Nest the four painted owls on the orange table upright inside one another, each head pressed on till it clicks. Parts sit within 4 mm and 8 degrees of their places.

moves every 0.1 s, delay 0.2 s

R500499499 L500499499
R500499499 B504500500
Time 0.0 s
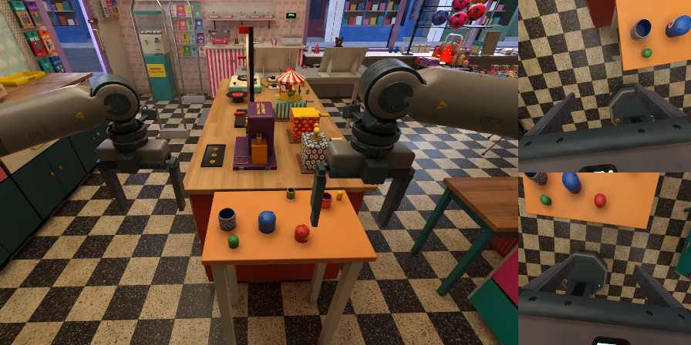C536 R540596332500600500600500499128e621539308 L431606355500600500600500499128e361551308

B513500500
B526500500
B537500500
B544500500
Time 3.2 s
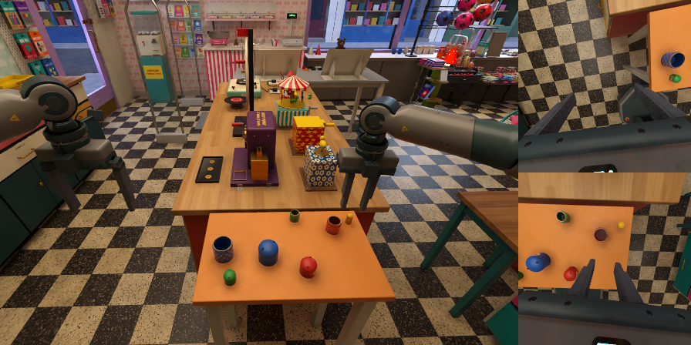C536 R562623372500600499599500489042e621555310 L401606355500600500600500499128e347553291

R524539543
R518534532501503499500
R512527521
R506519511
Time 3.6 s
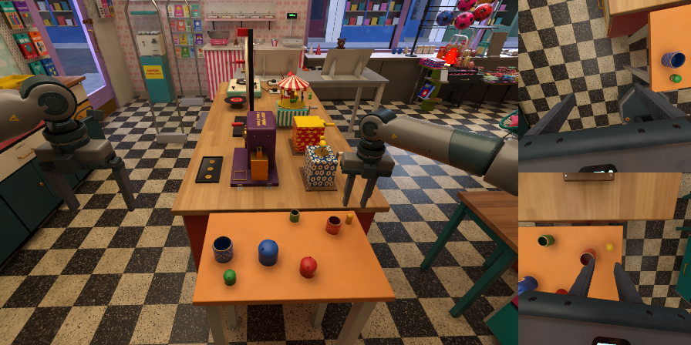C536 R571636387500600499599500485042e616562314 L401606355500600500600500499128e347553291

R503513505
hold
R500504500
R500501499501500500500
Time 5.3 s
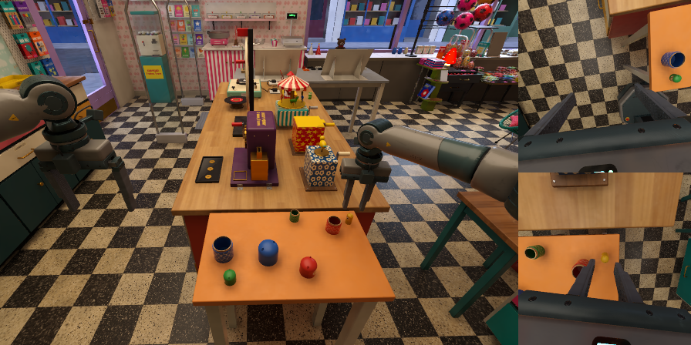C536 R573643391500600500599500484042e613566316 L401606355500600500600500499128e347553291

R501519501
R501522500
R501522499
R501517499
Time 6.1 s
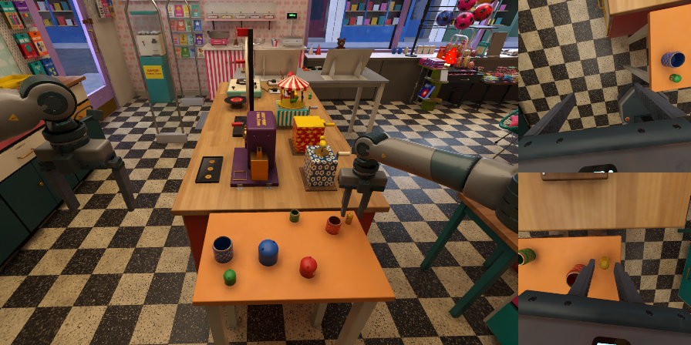C536 R573652391500600500599500484042e612571316 L401606355500600500600500499128e347553291

hold
hold
R500499499500500500474
hold
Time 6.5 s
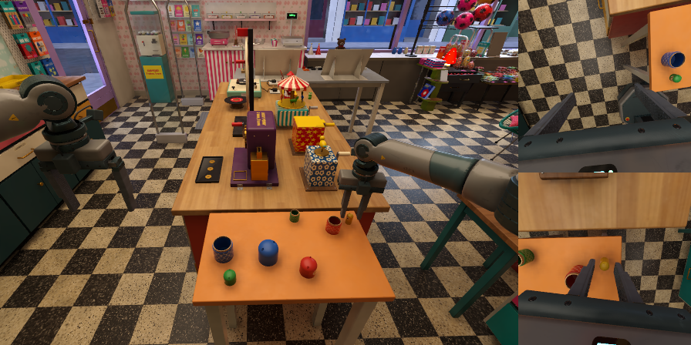C536 R573653391500600500599500484042e612572316 L401606355500600500600500499128e347553291

hold
hold
hold
R501499499500500500494
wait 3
R500492499
R499484499
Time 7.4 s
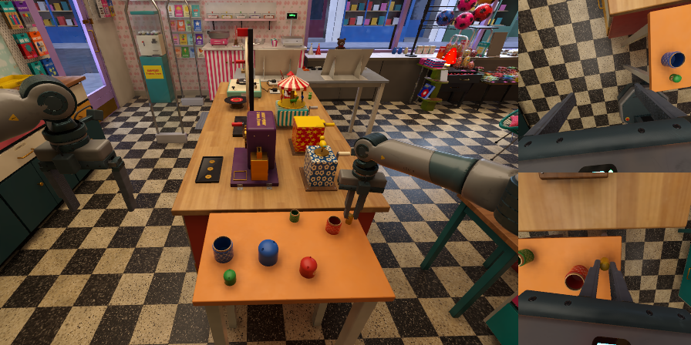C536 R574653391501600500599499484020e611572316 L401606355500600500600500499128e347553291

R495470499
R487460499e494479506
R472456500e485477511
R457458502e474478517
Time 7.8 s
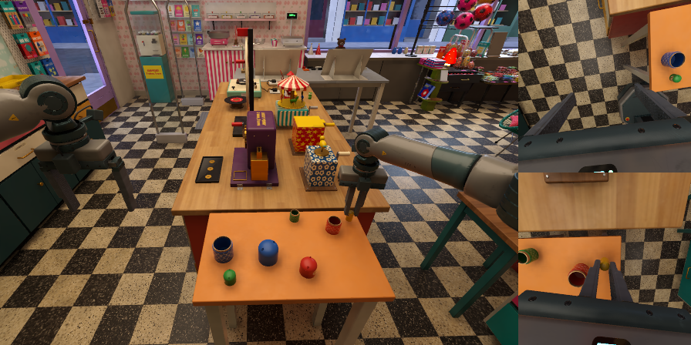C536 R573648391500600500599500484020e612570316 L401606355500600500600500499128e347553291

R443468503 Le501498501
R435478505
R431488505
R430494505
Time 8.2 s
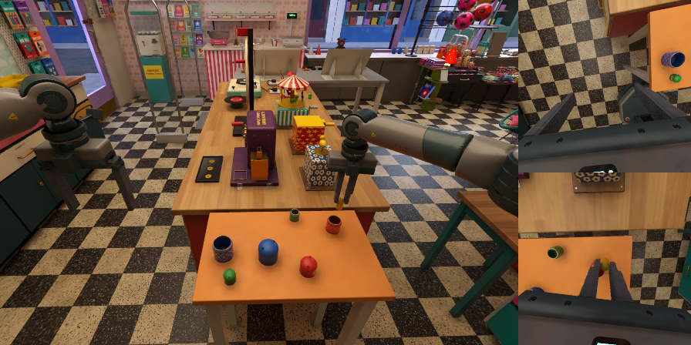C536 R560636393501600500599499484020e607562320 L401605355500600500600500499128e347553291

R433500504501500501500
R438503504
R451506503
R465506502
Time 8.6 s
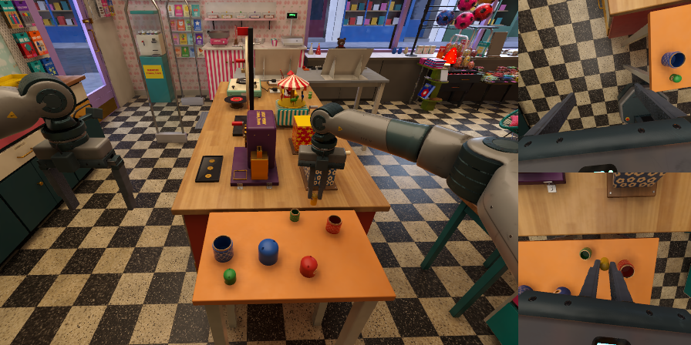C536 R539634395501600500599499484020e592561327 L401605355500600500600500499128e347552291

R480507500
R491507499
hold
R501503499
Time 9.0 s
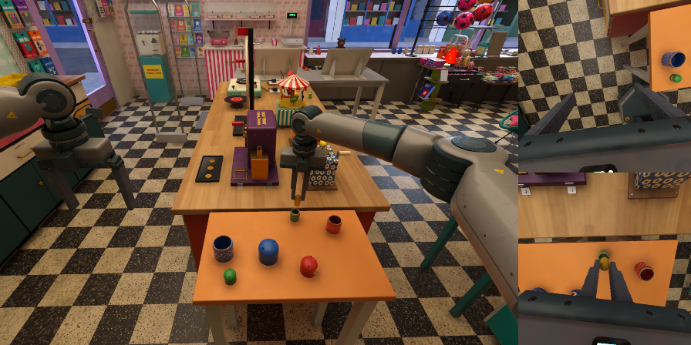C536 R528636396500600500599500484020e583562330 L401605355500600500600500499128e347552291

R501501499
hold
hold
hold
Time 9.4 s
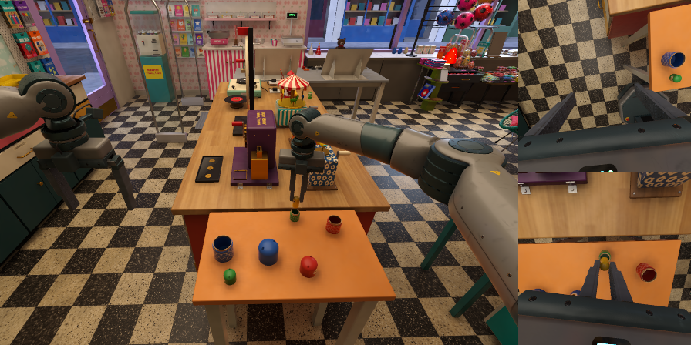C536 R527637396500600501599500484020e582563330 L401605355500600500600500499128e347552291

R502504499
R502509499
R502513499
R501514499
R501513499
R501513498
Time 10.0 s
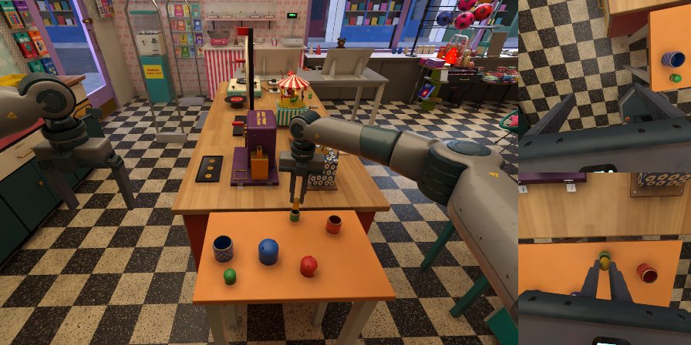C536 R527640396500600500599500484020e582564330 L401605355500600500600500499128e347552291

R501514498
R501515498
R501516499
R501517499
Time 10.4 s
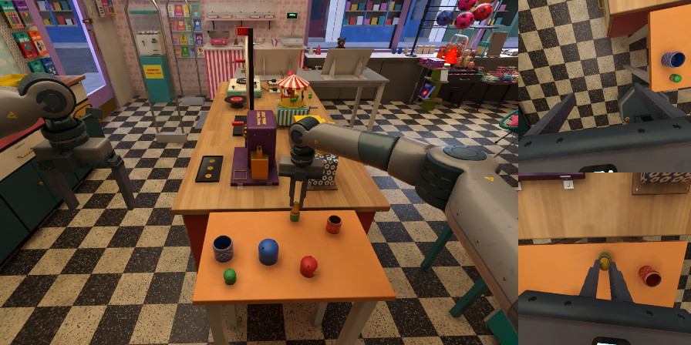C536 R527644396500600500599500484020e582567330 L401605355500600500600500499128e347552291

R501515499
R501512499
hold
hold
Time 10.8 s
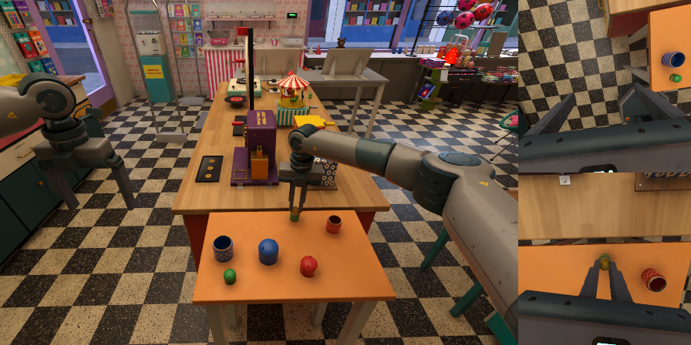C536 R527649396500600500599500484020e581570330 L401605355500600500600500499128e347552291

hold
R501500499500500500535
hold
hold
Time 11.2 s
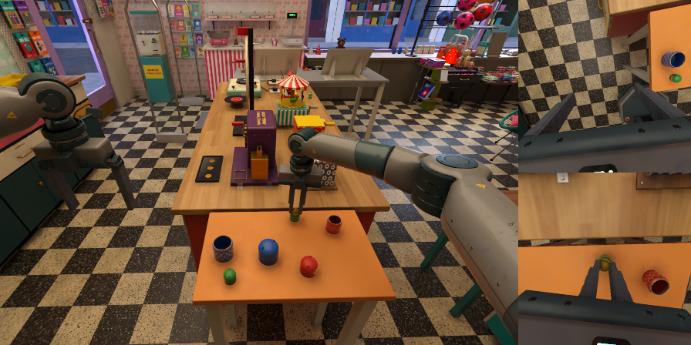C536 R527651396500600500599500484020e581571330 L401605355500600500600500499128e347552291

hold
hold
hold
R500492498
R498484497
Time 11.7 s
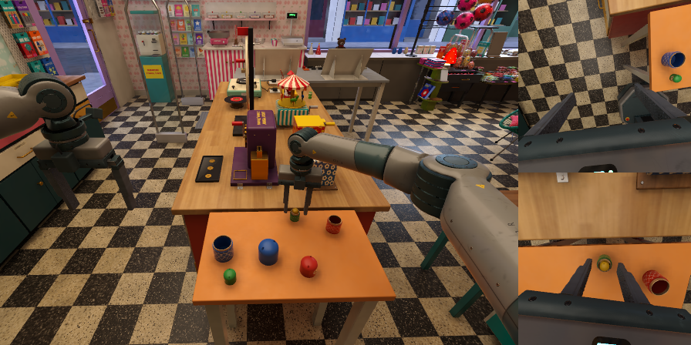C536 R527651396500600500599500484055e581571330 L401605355500600500600500499128e347552291

R491474488
R483468478
R471469465
R463474455
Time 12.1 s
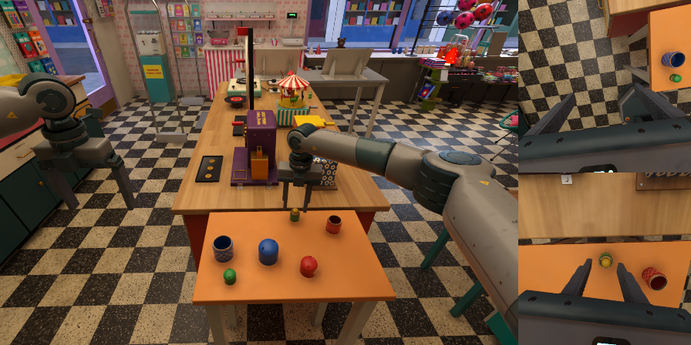C536 R526647394500600500599500484055e581569330 L401605355500600500600500499128e347552291

R456482448
R454488445
R452492444
R452495444
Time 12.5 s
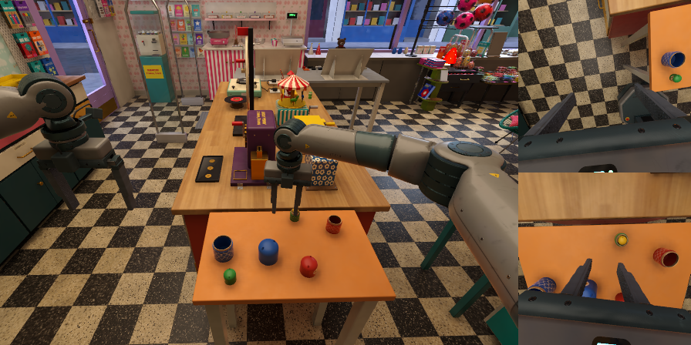C536 R514639382500600501599500484055e582564330 L401605355500600500600500499128e347552291

R451498443
R451500443
R452503443
R452504444
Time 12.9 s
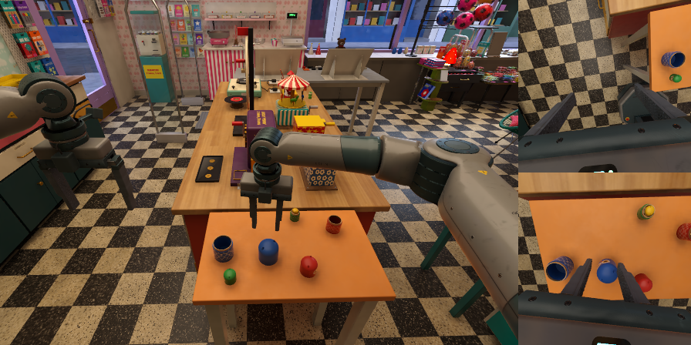C536 R499638365500600501599500484055e578564331 L401605355500600500600500499128e347552291

R455505447
R459505451
R468505460
R476505471
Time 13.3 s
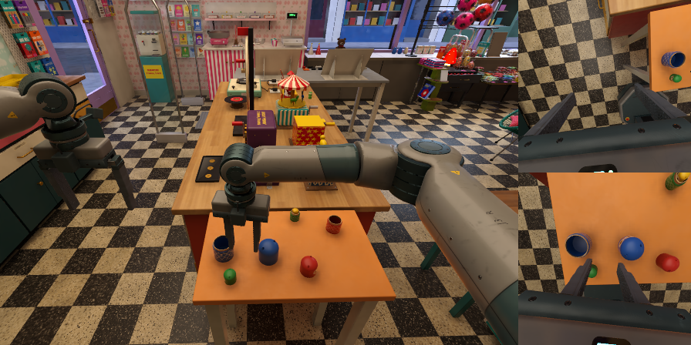C536 R482640347501600501599500484055e566565333 L401605355500600500600500499128e347552291

R487506482
R494507491
hold
R500503498
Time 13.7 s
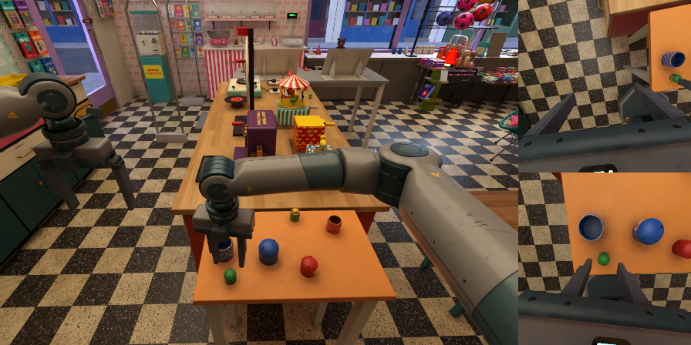C536 R476641340500600501599500484055e561567334 L402605355500600500600500499128e347552291

hold
hold
hold
R501504499
R501510500
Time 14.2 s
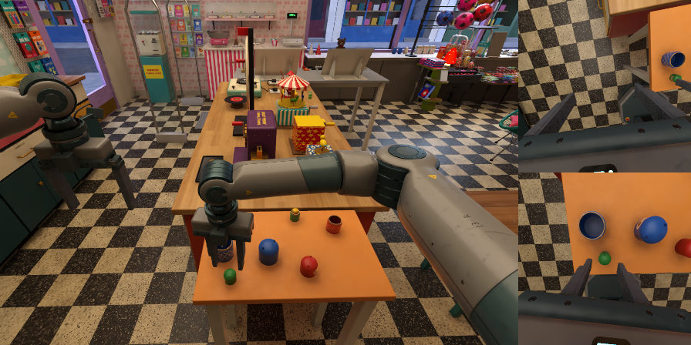C536 R476643340500600500599500484055e560568334 L402605355500600500600500499128e347552291

R501519500
R501525500
R501528499
R501527499
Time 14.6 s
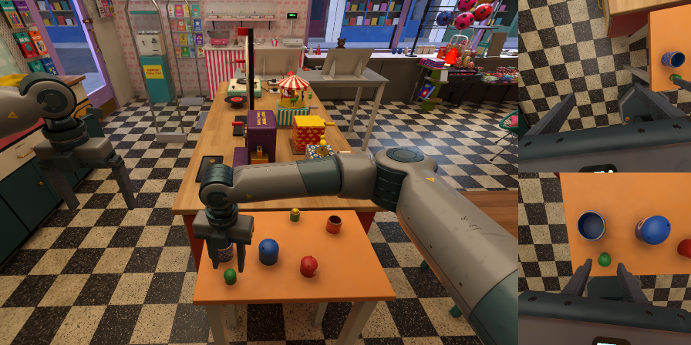C536 R476646340500600500599500484055e560569334 L402605355500600500600500499128e347552291

R501521499
R501515499
R501508499
hold
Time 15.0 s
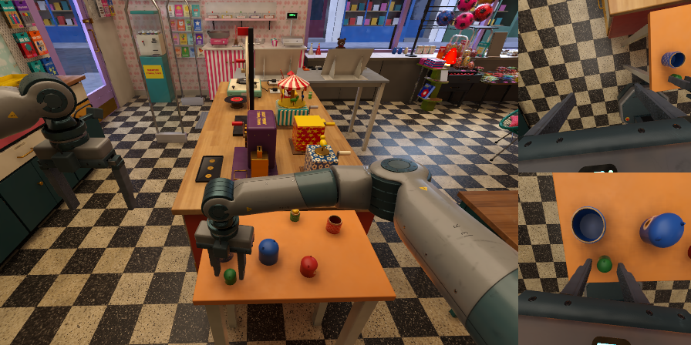C536 R476654340500600500599500484055e559575333 L402605355500600500600500499128e347552291

hold
hold
hold
R501499499500500500466
hold
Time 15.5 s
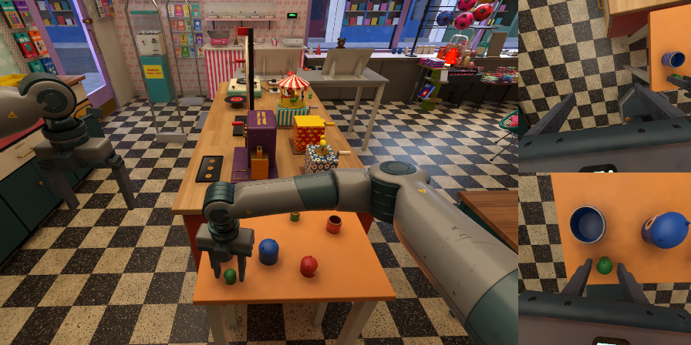C536 R476656340500600500599500484055e559576333 L402605355500600500600500499128e347552291

hold
hold
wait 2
R501492500
R502483501
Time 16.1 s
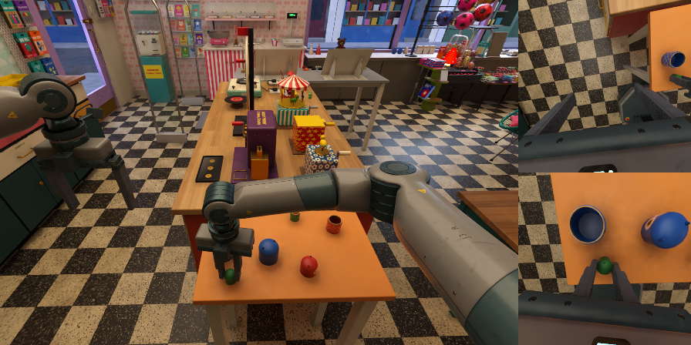C536 R476656340500600500599500484032e559576333 L402605355500600500600500499128e347552291

R506468506
R513456513e513471502
R524452525e522467501
R534455536 Le502501503
